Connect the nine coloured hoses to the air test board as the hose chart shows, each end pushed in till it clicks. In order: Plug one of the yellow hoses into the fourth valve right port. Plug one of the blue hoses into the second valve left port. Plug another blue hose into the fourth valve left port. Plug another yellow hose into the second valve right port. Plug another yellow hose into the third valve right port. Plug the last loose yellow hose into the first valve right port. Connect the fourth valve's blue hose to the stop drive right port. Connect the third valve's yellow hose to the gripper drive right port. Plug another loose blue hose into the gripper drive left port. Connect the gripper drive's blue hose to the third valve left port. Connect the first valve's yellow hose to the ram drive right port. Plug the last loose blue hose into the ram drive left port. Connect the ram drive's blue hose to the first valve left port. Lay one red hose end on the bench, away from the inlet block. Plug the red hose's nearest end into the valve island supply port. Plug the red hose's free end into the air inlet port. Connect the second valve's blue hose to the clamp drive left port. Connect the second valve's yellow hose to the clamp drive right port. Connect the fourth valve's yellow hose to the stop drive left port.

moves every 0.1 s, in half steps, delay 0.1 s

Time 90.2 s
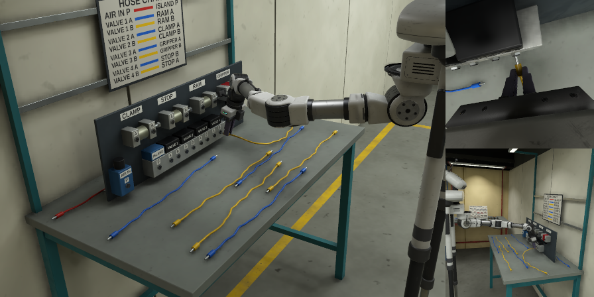C524 R496678688477596515557500582012e539622594

hold
hold
R495502503
R500502500e496494483
R502500499
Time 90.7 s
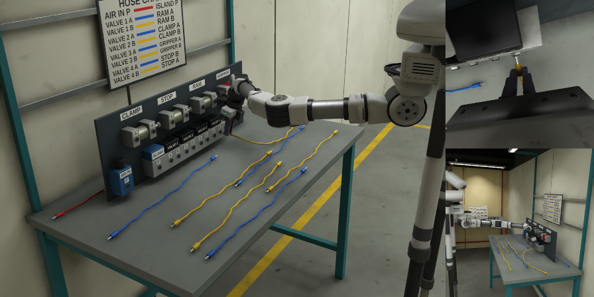C524 R496678688476596516557500582012e539622593

hold
R500500500
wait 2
R500500502
R498500501
R497500503
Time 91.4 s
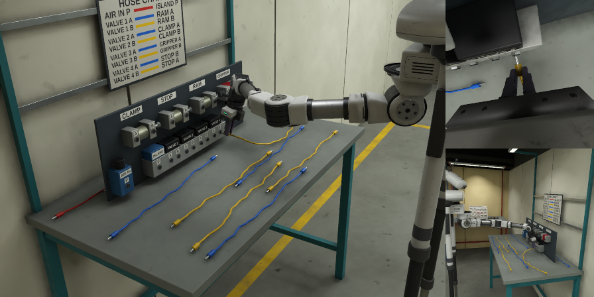C524 R496678688476596516557500582012e539622593

R495500503
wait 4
R495504503
R496502501
R494502501
hold
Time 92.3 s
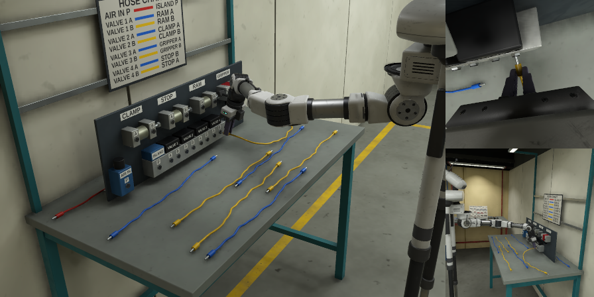C524 R495678688476596516557500582012e539622593

R496502501
R498502501
hold
R496500501
R496500501
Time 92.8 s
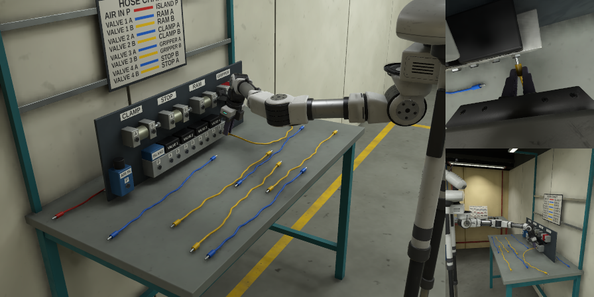C524 R495678689476596517557500582012e539622593

R495500503
R495500503502500500500
hold
R495502503500500500500
R493502503
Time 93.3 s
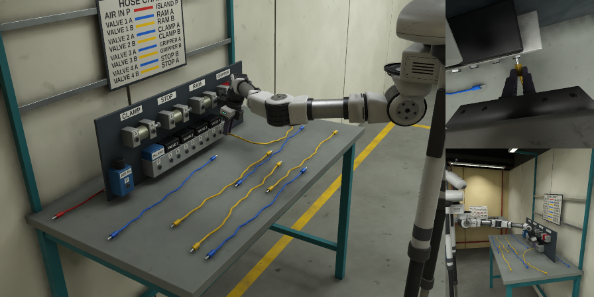C524 R495677689477596517557500582012e539622594

R493502503500500498500
R493502504
hold
R496502501498500500500
R496500501
